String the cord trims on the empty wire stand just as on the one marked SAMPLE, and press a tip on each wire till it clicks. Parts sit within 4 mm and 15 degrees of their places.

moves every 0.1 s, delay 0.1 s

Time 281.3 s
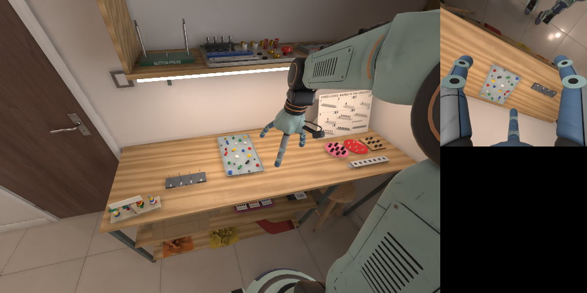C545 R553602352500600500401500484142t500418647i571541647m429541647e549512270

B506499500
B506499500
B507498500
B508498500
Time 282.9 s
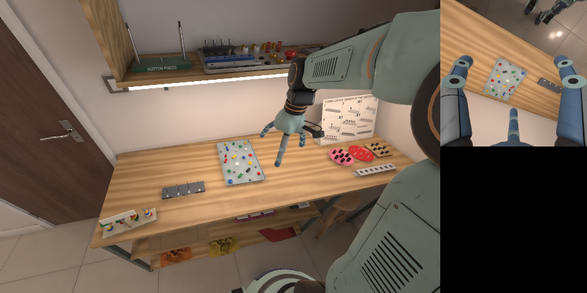C545 R553602352500600500401500484142t500418647i571541647m429541647e549512270

B509498500
B509498500
B509498500
B509498501
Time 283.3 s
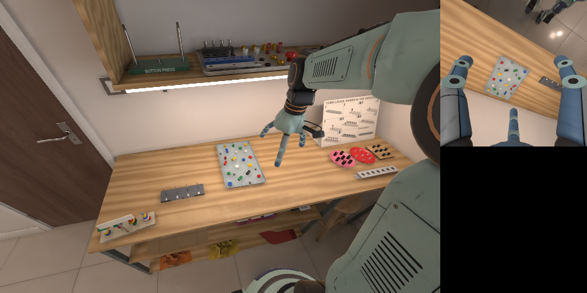C545 R553602352500600500401500484142t500418647i571541647m429541647e549512269

B508498501
B507498500
B506498499
B506499500
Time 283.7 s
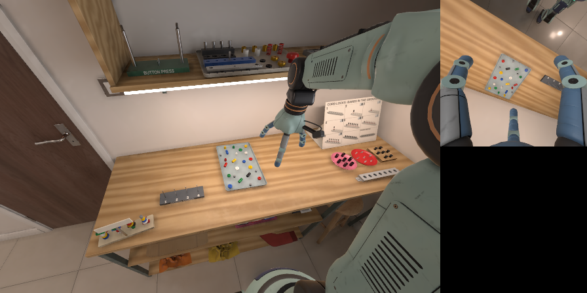C545 R553602352500600500401500484142t500418647i571541647m429541647e549512269

B505499500
B504499500
B503499500
B502499500
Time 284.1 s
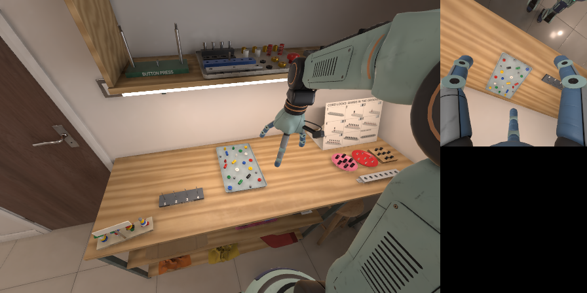C545 R553602352500600500401500484142t500418647i571541647m429541647e549512269

B502500500
hold
hold
hold
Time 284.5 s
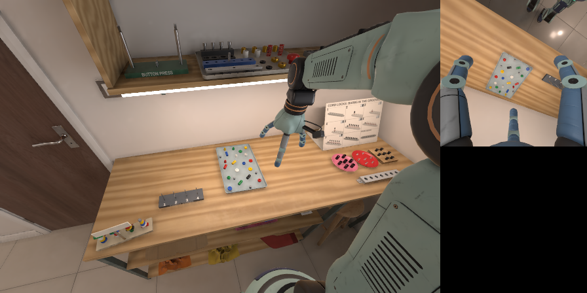C545 R553602352500600500401500484142t500418647i571541647m429541647e549512269

hold
hold
hold
hold
hold
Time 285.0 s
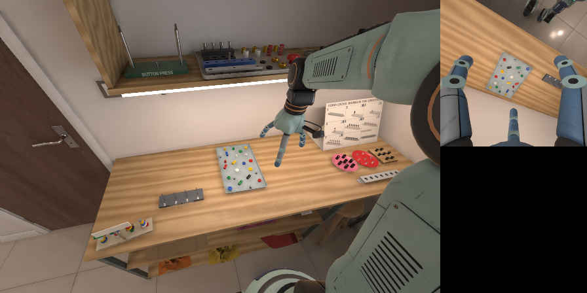C545 R553602352500600500401500484142t500418647i571541647m429541647e549512269

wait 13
R497505503500503500500t500507500i494497500m506497500
R492513506500508500500t500512500i490494500m510494500
R485524511500514500500t500511500i490494500m510494500
R480532516500520500500t500509499i491495499m509495499
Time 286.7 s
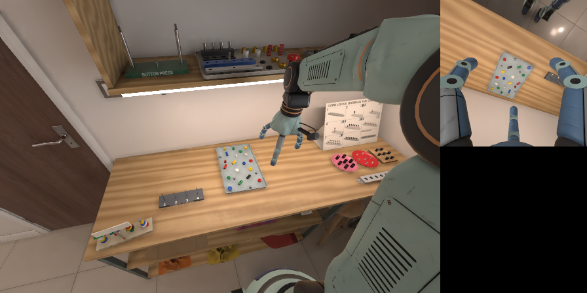C545 R551606354501600500400501493129t500428647i563536647m437536647e549512271

R477537518500523500500t500506500i491495500m509495500
R477535517500522501500t500505500i496498500m503498500
R483526512501517501500t500505500i496498500m504498500
R489517508501511501500t500498500i495497500m505497500
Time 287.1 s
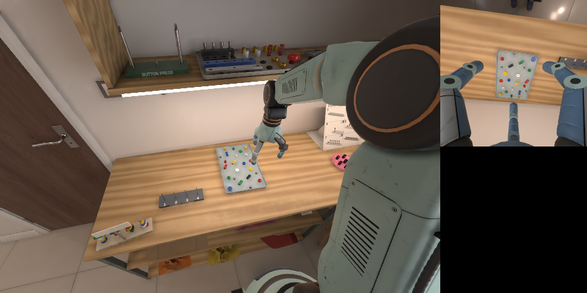C545 R543619360500600499402501521111t500435647i554531647m446531647e547517283

R495508503t500507501i483490500m518490500
R499502501500501500500t500503500i500499500m501500500
Rt500511500i492495500m508495500
Rt500499499i508504499m492504499
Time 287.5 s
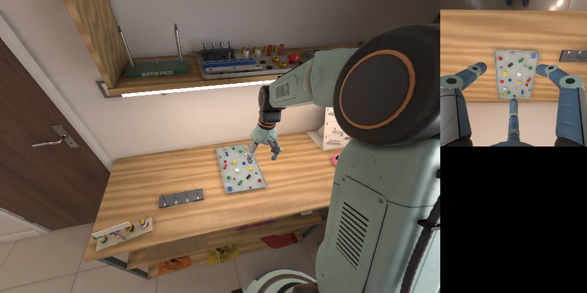C545 R540624362500600500405500531094t500441647i546526647m454527647e546519287

hold
hold
Ri503502500m497502500
hold
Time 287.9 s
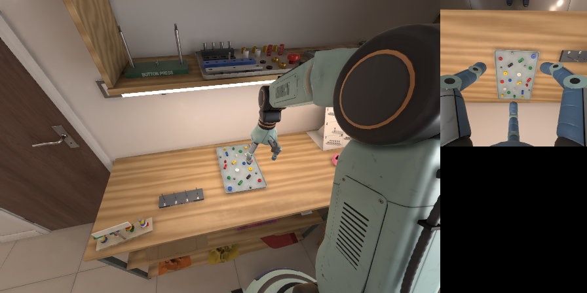C545 R540624362500600500405500531104t500440646i552530646m448530646e546519287

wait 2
R497505503500504500500t500508500i494497500m505497500
R493512507500510500500t500514500i489494500m511494500
R487523514500518500500i489494500
R482531519500526500500i489494498m510494498
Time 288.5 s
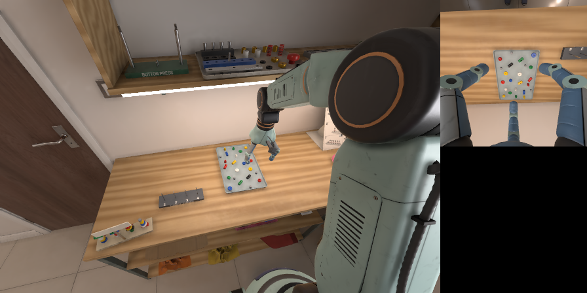C545 R538626364500600500407500537092t500447646i547527647m453527647e545520289

R479537523499531501500i490494493m510494493
R477540524499534501500t500508495i490494490m510494491
R476542525500535500500t500511490i489494489m511493489
R475542525500535500500t500512488i490494492m510494492
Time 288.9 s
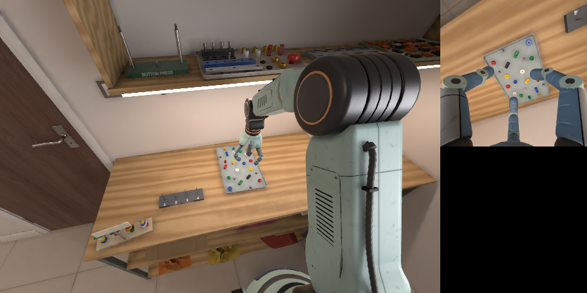C545 R530642373499600498432501573064t500456645i533519640m467519640e541529303

R476542526500535500500t500511491i491495496m509495495
R477541525500535500500t500508496m508496499
R476542525500535501500i495497500m505498500
R476540525500534501500t500504499m503498500
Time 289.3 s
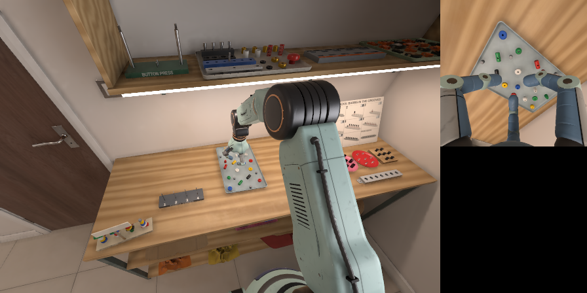C545 R521657383499600498472502596039t500470633i523513633m477513633e534545317

R478538524500532500500t500506500
R480535521500529500500t500500499i497498499m503498499
R485526515500522500500t500500498i494497497m506496497
R491516510500514500500t500501499i498499499m502499499
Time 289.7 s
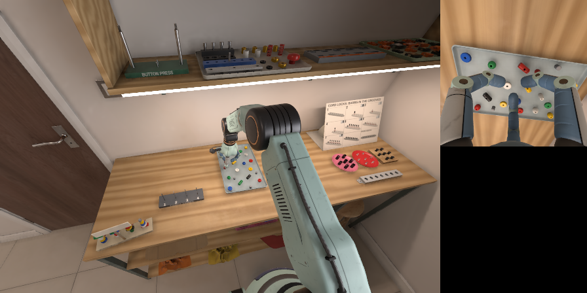C545 R510676394498600497526503597029t500476633i519511633m481511633e529563327

R496507505501507501500t500505499i497498498m503498498
Rt500503501i503502501m497502501
hold
Ri503502502m497502502
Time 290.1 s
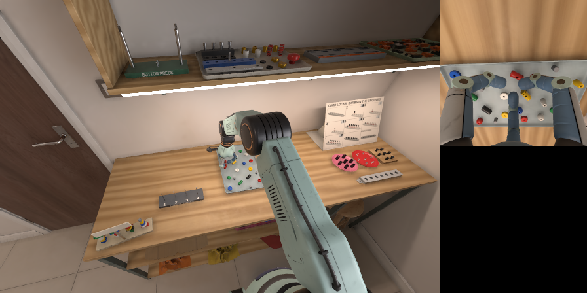C545 R507681397497600497539503592022t500479631i515509631m484509631e527568329

hold
hold
hold
R500507500500499500500
R501514501500498500500
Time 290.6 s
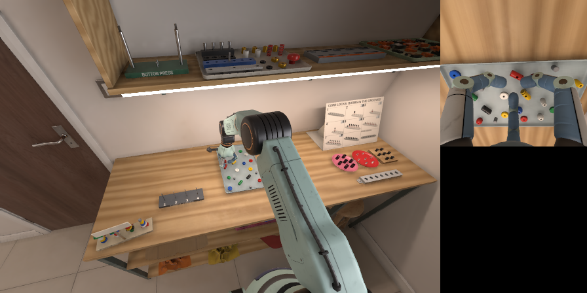C545 R507681397497600498538503592027t500479632i518511633m482510633e527568329

R501520501
R500521501
R500519500
R500515500
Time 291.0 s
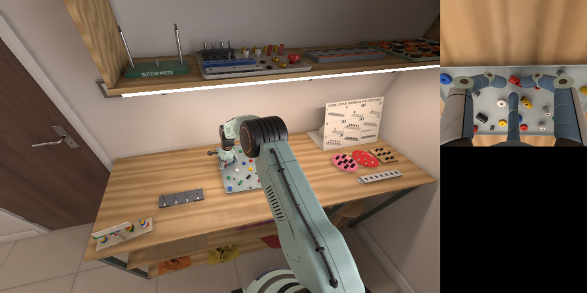C545 R508688397497600497537503593027t500479632i518511633m482511633e527574331

R500508500
hold
hold
hold
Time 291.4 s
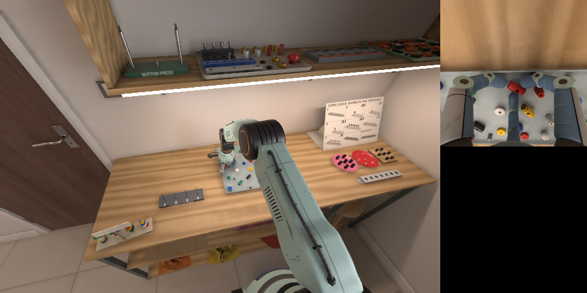C545 R508692397497600498537503593027t500479632i518511633m482511633e527576332

Rt500506500i496497500m504498500
hold
Ri495497500m505497500
Rt500499500i499499499m501499499
Rt500501498i496498497m504498497
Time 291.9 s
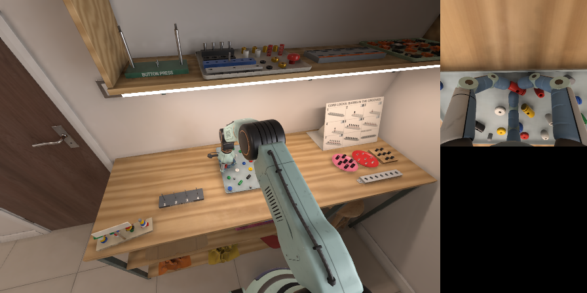C545 R508692397497600498537503593017t500484632i515508633m485509633e527576332

Rt500504498i494497496m506497496
Rt500505498i493497496m507496496
hold
Rm506497496
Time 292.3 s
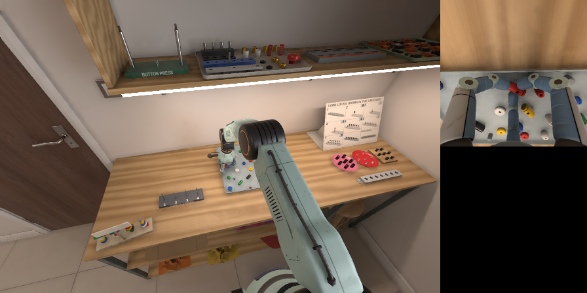C545 R508692397497600498537503593014t500485631i513507632m486507632e527576332

hold
hold
R500493500
R498484499
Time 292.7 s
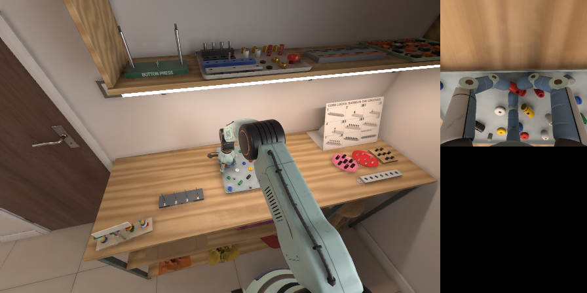C545 R508692397497600498537503593014t500485631i513507632m486507632e527576332

R489476492500501500500
R477472484500503499500
R465476476500508499500
R458484471499512500500
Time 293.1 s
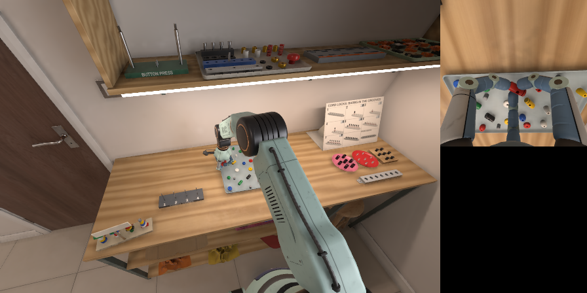C545 R501682392498600498540502592014t500485631i513507632m486507632e524568328

R455488469499515500500
R454488469500518500500
R455488469500519500500
R455488468499520501500
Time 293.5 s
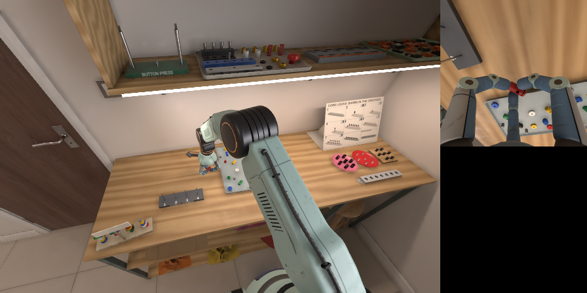C545 R481676379498600499561502579014t500485631i513507632m486507632e515560321

R455489468499521501500
R455490469500522500500m507498496
R455492469500521500500
R453494468499521501500
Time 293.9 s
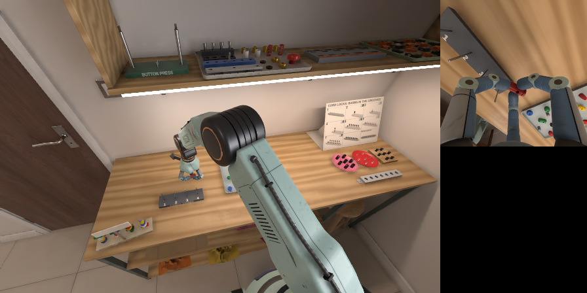C545 R461672366497600500583502556014t500485631i514507632m486507632e505555312

R453497468499520501500
R455499469500518501500
R456500469500515501500
R461499473500512501500
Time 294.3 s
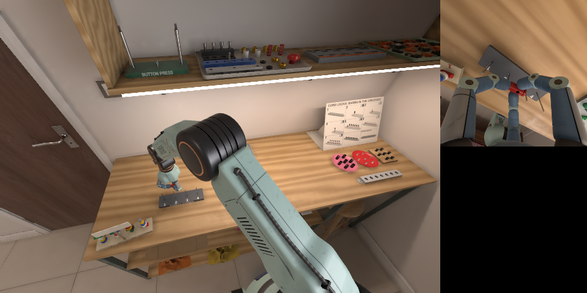C545 R441671352496600501595503531014t500486631i514507632m487508632e495555305

R471500479499508500500
R481500487499504500500
R491500494500502501500
hold
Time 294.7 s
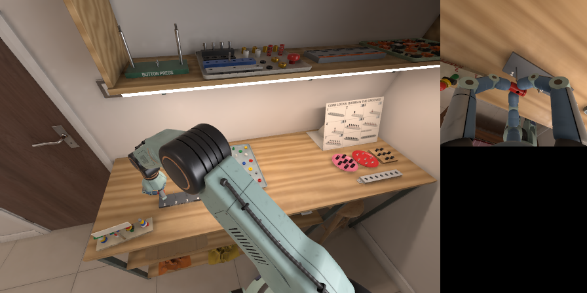C545 R430670344496600501598503521014t500486631i514507632m487508632e488558300

hold
hold
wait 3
R499501501t500502498i493499496m507498496
R499502501
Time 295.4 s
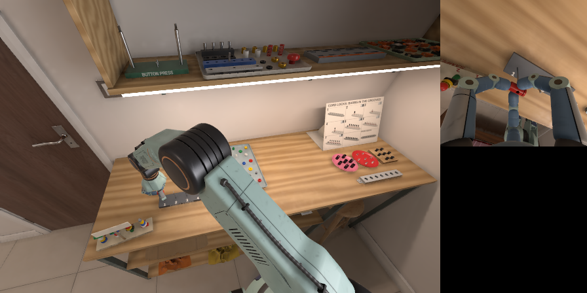C545 R430670344496600501598504521014t500486631i514507632m487508632e488557299

R499504502
R499504502t500502499i493498496
R499505502
R499505501
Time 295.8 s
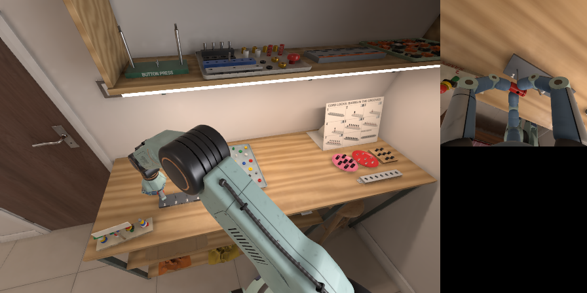C545 R429672345496600501598504521014t500486631i513507632m487508632e488559300

R500505501
R500505501
R500505500
R500505500
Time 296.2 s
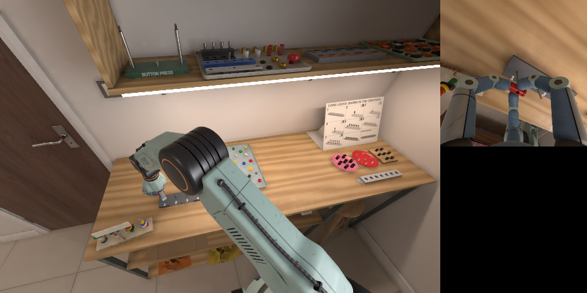C545 R429674345496600501598504521014t500486631i513507632m487508632e487560301

R500504500
hold
hold
hold
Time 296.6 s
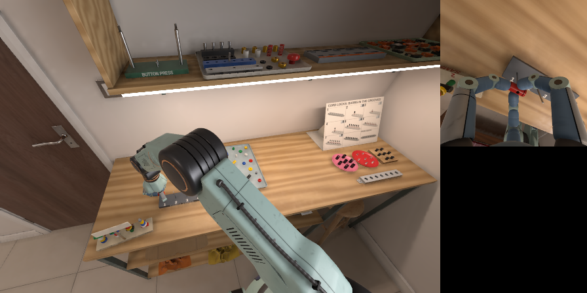C545 R429675345496600501598504521014t500486631i513507632m487508632e487561301

R500504500
R500509500
R500516500
R500521500
R500524500
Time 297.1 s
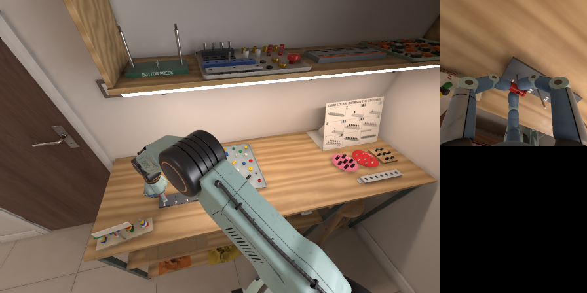C545 R429679345496600501598504521014t500486631i513507632m487508632e486564302

R500523500
R500518500
R500512500
R500506500t500501500
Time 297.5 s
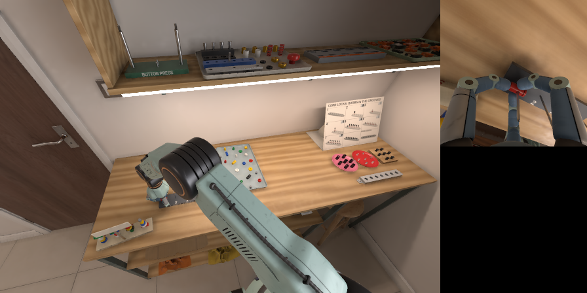C545 R429689345496600501598504521014t500486631i513507632m487508632e484570303

hold
Rm508499496
hold
Ri495499497m506499497
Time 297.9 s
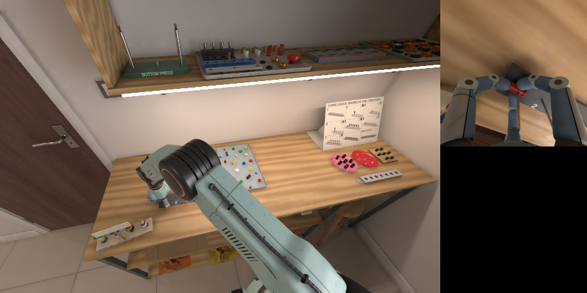C545 R429690345496600501598504521014t500485631i513507631m487508631e483571303

Rt500501500i498499499m502499499
Rt500499500i501500500m499500500
Rt500496500i503502500m497501500
Rt500495500i503502500m496502500
Rm497502500
Ri502501500
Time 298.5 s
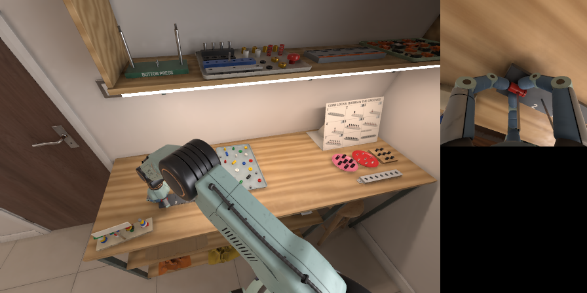C545 R429690345496600501598504521020t500482631i516509631m484509632e483571303

Rt500499501i502501501m499501501
Rt500499501
Rt500499501i501501501m499501501
hold
Rt500499500
hold
R500499500t500499500i501501500m499501500
R500493500
R500484500
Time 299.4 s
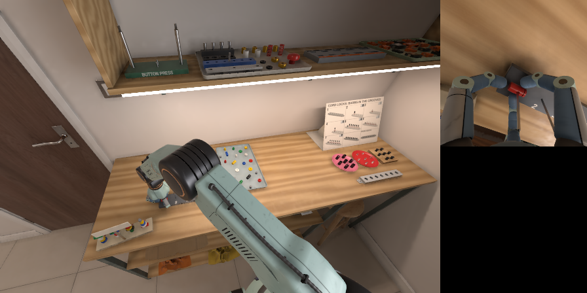C545 R429690345496600501598504521027t500478632i519511633m482511633e483571303

R500470500
R503459501
R515460507500497499500
R530470515500493499500
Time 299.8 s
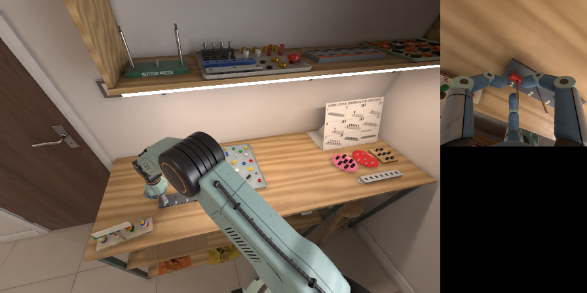C545 R430678346495600501598504521028t500478632i519511633m481511633e486563301

R541485521500488499500
R547497524500484499500
R549502525500480499500
R550503525501477499500
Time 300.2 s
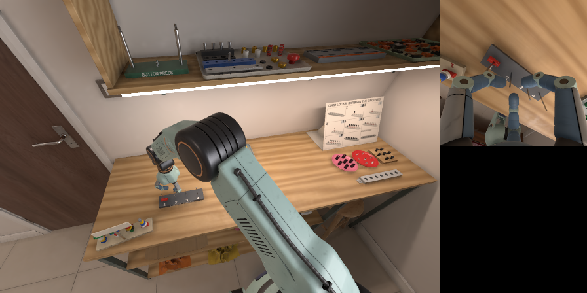C545 R446670354496600501593503537028t500478632i519511633m481511633e496554304

R550503525501475499500
R550504525501473498500
R550505525501472498500
R549507525501472499500
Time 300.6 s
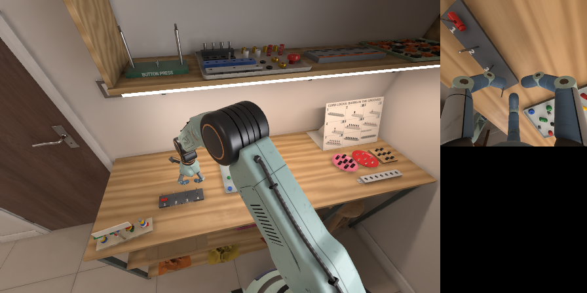C545 R467672364497600501574502568028t500478632i519511633m481511633e507551311

R548507525501472499500
R550508525500472498500
R550508525500472498500
R548508525501474499500
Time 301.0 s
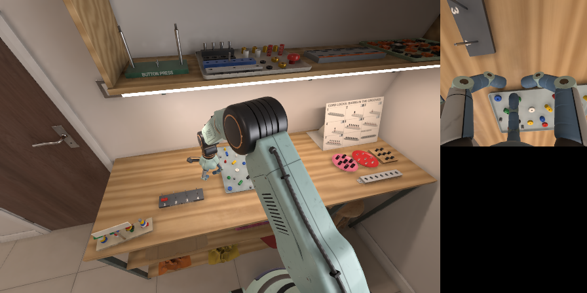C545 R489675375498600500539500592028t500478632i519511633m481511633e517553317

R548507525501476499500
R548508524500477499500
R547508524500480499500
R543507522500484499500
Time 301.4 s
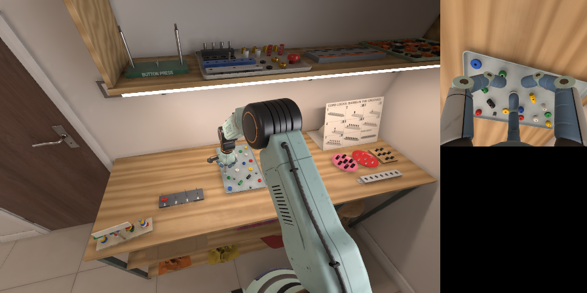C545 R508678384499600500508500600028t500478632i519511633m481511633e528557324

R531505515501490499500
R519503509501495499500
R508501504
R502500502500499500500
